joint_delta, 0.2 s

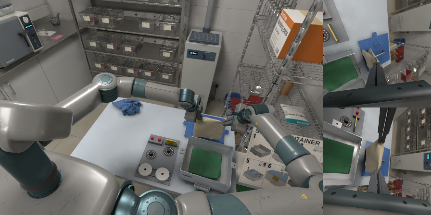R joints 88 72 -90 99 -89 54 -66, 680 -447 198, 48 28 -83, 87 -3 50, 4. L joints 95 -15 -100 67 70 -60 -6, 684 -311 198, 47 -31 -83, 87 -3 50, 2. Torso joints 768. Base. Camera -52 -285 912, 71 19 -68, 27 -96 2

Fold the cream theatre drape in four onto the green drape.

R496526498535494500510500 L503503496541492491540501 B500500500
